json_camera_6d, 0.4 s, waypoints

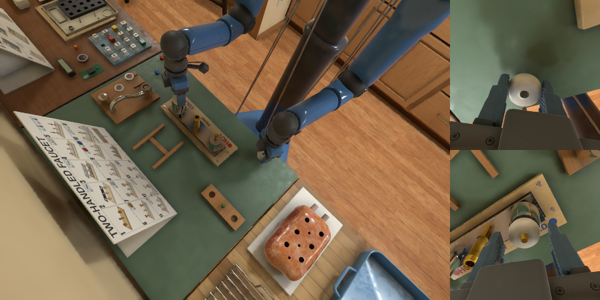R -168 -194 843, -14 40 91, -38 -86 33, 60. L 142 17 881, -13 40 91, -24 -90 36, 42. Base. Camera 1702, 13 -40 -91
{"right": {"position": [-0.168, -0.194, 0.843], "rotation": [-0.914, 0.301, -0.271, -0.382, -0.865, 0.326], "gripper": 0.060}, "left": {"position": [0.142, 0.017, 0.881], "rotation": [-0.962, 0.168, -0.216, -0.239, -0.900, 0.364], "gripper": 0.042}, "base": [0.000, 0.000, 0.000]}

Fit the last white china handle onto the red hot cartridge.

{"right": {"position": [-0.183, -0.251, 0.842], "rotation": [-0.915, 0.303, -0.267, -0.381, -0.866, 0.324], "gripper": 0.038}, "left": {"position": [0.070, -0.023, 0.820], "rotation": [-0.962, 0.167, -0.217, -0.239, -0.900, 0.365], "gripper": 0.033}, "base": [0.000, 0.000, 0.001]}
